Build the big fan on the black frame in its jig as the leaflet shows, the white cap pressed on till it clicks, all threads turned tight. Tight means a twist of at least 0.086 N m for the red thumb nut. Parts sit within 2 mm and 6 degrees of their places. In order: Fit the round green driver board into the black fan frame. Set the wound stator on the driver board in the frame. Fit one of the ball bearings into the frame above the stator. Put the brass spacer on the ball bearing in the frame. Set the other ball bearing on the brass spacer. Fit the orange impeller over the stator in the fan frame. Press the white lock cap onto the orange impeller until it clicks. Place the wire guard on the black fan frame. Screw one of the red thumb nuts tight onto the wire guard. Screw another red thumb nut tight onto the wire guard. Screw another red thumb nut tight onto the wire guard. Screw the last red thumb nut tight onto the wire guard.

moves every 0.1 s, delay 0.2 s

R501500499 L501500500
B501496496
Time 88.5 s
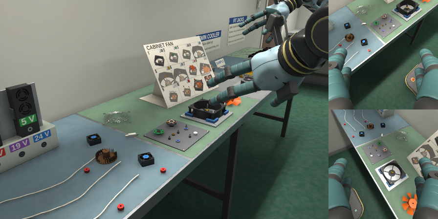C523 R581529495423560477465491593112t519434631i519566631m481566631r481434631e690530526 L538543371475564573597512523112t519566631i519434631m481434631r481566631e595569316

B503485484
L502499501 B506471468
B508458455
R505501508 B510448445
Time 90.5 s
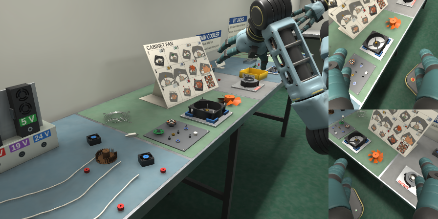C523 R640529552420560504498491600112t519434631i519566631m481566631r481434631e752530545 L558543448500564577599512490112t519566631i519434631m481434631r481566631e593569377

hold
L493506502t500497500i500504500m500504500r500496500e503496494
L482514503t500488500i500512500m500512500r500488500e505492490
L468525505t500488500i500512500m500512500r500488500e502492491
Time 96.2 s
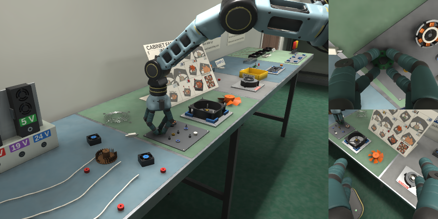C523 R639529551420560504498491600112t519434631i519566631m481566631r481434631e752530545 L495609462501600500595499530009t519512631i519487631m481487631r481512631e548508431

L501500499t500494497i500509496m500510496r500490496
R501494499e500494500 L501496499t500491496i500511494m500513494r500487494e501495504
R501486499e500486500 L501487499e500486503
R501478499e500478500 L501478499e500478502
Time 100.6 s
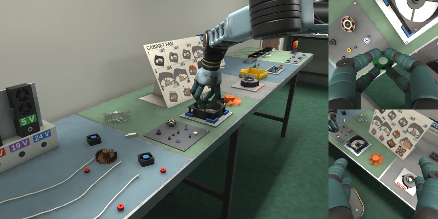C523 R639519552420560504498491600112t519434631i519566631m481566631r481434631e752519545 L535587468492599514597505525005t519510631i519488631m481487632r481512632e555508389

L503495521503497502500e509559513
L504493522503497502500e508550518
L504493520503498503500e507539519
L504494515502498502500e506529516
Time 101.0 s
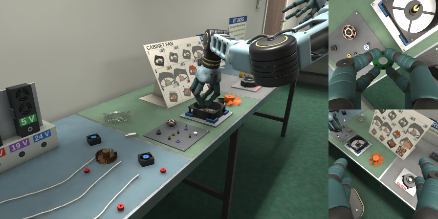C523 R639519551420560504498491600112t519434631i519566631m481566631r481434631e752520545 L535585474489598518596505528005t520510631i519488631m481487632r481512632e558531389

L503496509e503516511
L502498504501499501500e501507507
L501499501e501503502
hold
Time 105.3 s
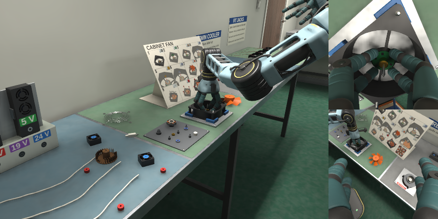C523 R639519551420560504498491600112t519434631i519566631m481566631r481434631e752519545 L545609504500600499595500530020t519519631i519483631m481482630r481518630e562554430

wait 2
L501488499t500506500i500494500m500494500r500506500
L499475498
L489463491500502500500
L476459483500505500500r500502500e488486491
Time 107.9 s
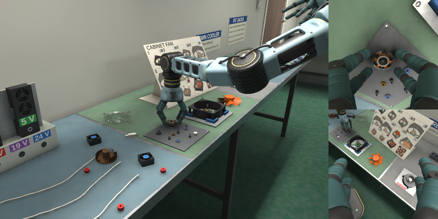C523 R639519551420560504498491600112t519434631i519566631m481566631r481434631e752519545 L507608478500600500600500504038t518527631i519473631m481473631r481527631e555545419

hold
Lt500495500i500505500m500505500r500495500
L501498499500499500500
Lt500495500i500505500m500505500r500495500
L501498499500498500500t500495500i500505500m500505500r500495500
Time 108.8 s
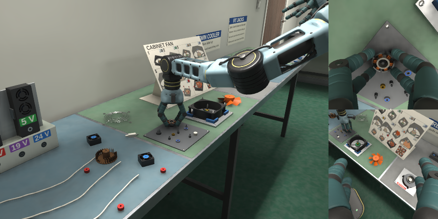C523 R639519551420560504498491600112t519434631i519566631m481566631r481434631e752519545 L507609478500600500600500506024t518520631i519480631m481480631r481520631e555545419

Lt500497498i500505498m500504498r500496498
Lt500494497i500510496m500510496r500492496
Lt500491496i500515494m500515494r500488495
L501497499t500492497i500513495m500513495
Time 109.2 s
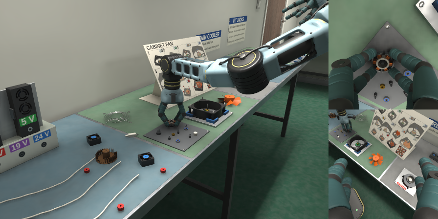C523 R639519551420560504498491600112t519434631i519566631m481566631r481434631e752519545 L507609478500600500600500507020t519517632i519481632m481481631r481517631e555545419

L501488499m500512496
L503477500
L512465507500501500500
L524459515
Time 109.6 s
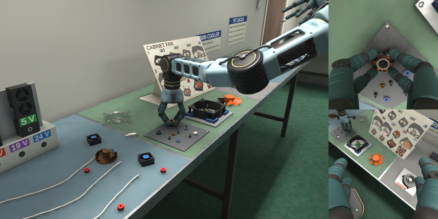C523 R639519551420560504498491600112t519434631i519566631m481566631r481434631e752519545 L507608478500600500600500507016t519516630i519484631m481484630r481516630e555545419

L538464525500502500500
L550475533500502500500
L557487538500502500500e505512517
L560495540500502499500e508516522
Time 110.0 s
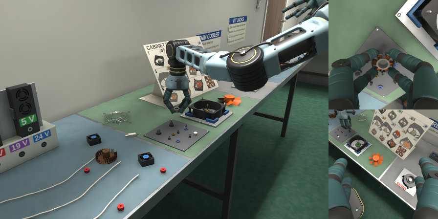C523 R639519551420560504498491600112t519434631i519566631m481566631r481434631e752519545 L513596483499600500600500506016t519516630i519484631m481484630r481516630e554543417

L558500538500502499500e510516525
L553504535500502499500e510514526
L542509527
L530511519
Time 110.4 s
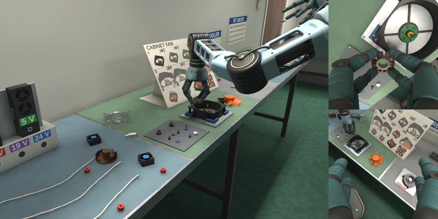C523 R639519551420560504498491600112t519434631i519566631m481566631r481434631e752520545 L533593496499600500600501503016t519516630i519484631m481484630r481516630e556547423

L517509510
hold
hold
hold
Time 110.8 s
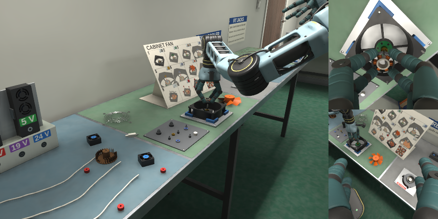C523 R640519551420560504498491600112t519434631i519566631m481566631r481434631e752519545 L545597504500600500600500502016t519516630i519484631m481484630r481516630e559550429

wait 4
L500500499
hold
hold
hold
L500500499
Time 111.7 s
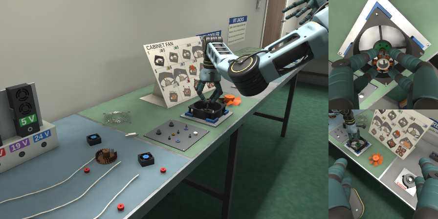C523 R639519551420560504498491600112t519434631i519566631m481566631r481434631e752519545 L545597504500600500600500502016t519516630i519484631m481484630r481516630e559551429

L499501499501501500500
L499504499
L500508499
L501513499
L501516499
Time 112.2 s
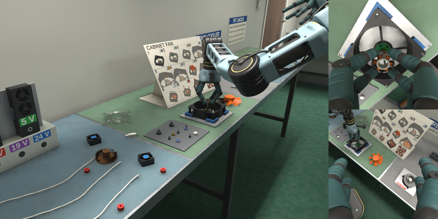C523 R639519551420560504498491600112t519434631i519566631m481566631r481434631e752519545 L545598504500600501600500501016t519516630i519484631m481484630r481516630e559551429

L501517499
L500517499
L500516499
L500513499
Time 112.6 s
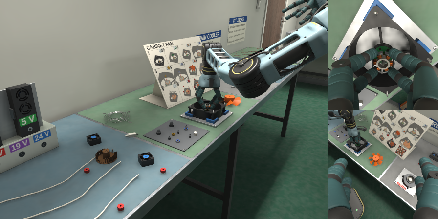C523 R639519551420560504498491600112t519434631i519566631m481566631r481434631e752519545 L545604504500600500600500501016t519516630i519484631m481484630r481516630e560552429

L501508499
hold
hold
hold
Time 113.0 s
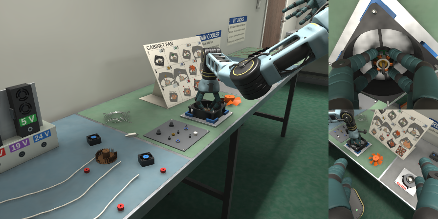C523 R639519551420560504498491600112t519434631i519566631m481566631r481434631e752519545 L545608504500600501600500501016t519516630i519484630m481484630r481516630e561553429

Lt499495499i501509497m501509497r501492497
Lt500498500i500503499m500503499r500497499
Lt500501500i500499500m500499500r500501500
Lt500503500i500497500m500497500r500503500
Lt500504500i500496500m500495500r500504500
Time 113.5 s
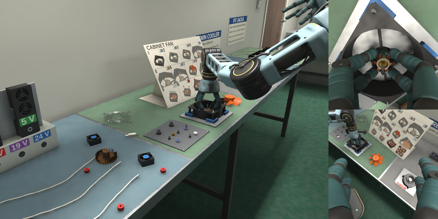C523 R639519551420560504498491600112t519434631i519566631m481566631r481434631e752519545 L545608504500600501600500501017t519517631i519483631m481483630r481516630e561553429

hold
Lm500498500
Lt500502500i500498500m500498500r500502500
Lt500502500i500498500r500503500
hold
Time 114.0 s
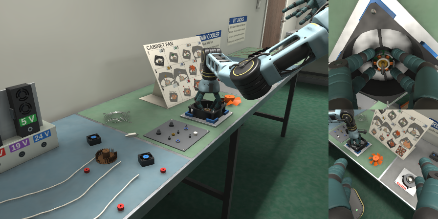C523 R639519551420560504498491600112t519434631i519566631m481566631r481434631e752519545 L545608504500600501600500501027t519522631i519478631m481478630r481521630e561553429

Lt500501500
Li500499500
hold
Lt500501500
L500497499
L500487499
L499474498
L493462490e493491494
L485457480
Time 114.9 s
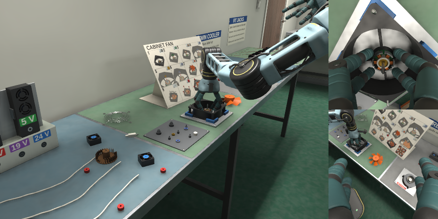C523 R639519551420560504498491600112t519434631i519566631m481566631r481434631e752519545 L545607504500600501600500501031t519524631i519477631m481477630r481523631e560553429

L478466472
L475479469
L481491477
L490496487
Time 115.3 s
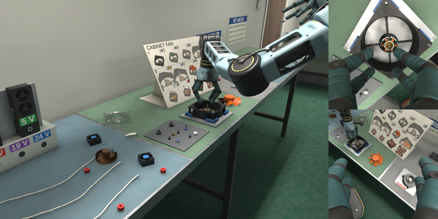C523 R640519551420560504498491600112t519434631i519566631m481566631r481434631e752519545 L541594499500600501600500501031t519524631i519477631m481477630r481523631e557549424

hold
hold
hold
Lm500499501r500501501
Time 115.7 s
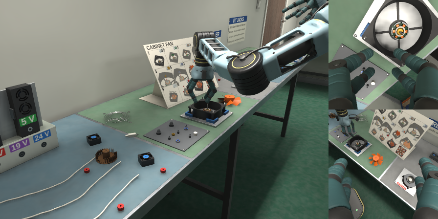C523 R639519551420560504498491600112t519434631i519566631m481566631r481434631e752519545 L536592494500600501600500501031t519524631i519477631m481477630r481523631e556546420

Lt500506502i500494502m500493502r500506502
Lt500520504i500480504m500480504r500520504
Lt500530502i500466502m500466502r500533502
Lt499534498i500464498m500464498r500536498
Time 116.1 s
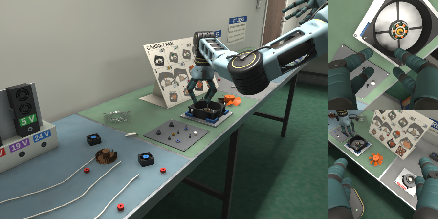C523 R639519551420560504498491600112t519434631i519566631m481566631r481434631e752519545 L536592494500600501600500501037t519527632i519474632m481474632r481527632e556546420

Lt499524496
Li500486497m500486497
hold
hold
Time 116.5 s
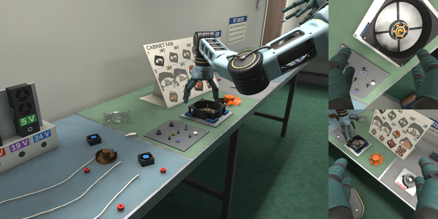C523 R639519551420560504498491600112t519434631i519566631m481566631r481434631e752519545 L536592494500600501600500501110t518564632i519438632m481438632r481562632e556546420

L498500496501499500500t500494500i500505500m500506500r500494500
L495500493t500487500i500512500m500512500r500488500
L492501489503497501500t500488500r500488500
L491501487506496501500t500488500i500510500m500510500r500489500
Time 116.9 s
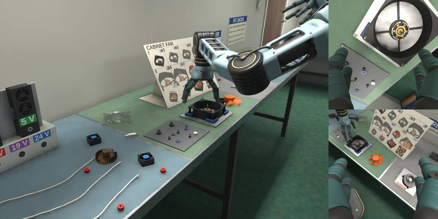C523 R639519551420560504498491600112t519434631i519566631m481566631r481434631e752519545 L536592493500600501600500502112t518564631i519435631m481435631r481564631e556546419

L491501486509495501500t500488497i500510500m500511500r500489500
L490500485510494501500t500488492i500510499m500511498r500489495
L489501484512492501500t500484485i500510495m500510494r500489490
L488501483513491501500t500485484i500511488m500512486r500484483e505492465
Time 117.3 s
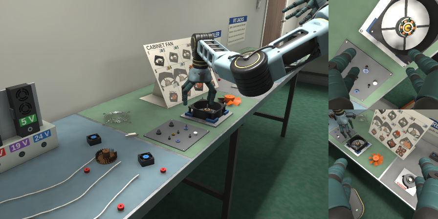C523 R639519551420560504498491600112t519434631i519566631m481566631r481434631e752519545 L532592489499600509600500507079t518545629i519450632m481451632r481548631e556545413

L488501482514491502500t501488487i500517482m500516482r500485484
L487501482514491502500t500491492i500514485m500513486r500488488
L488503482514491503500t500492496i500511488m500510489r500491492
L488504482514491503500t500491499i500508493m500509494r500492496
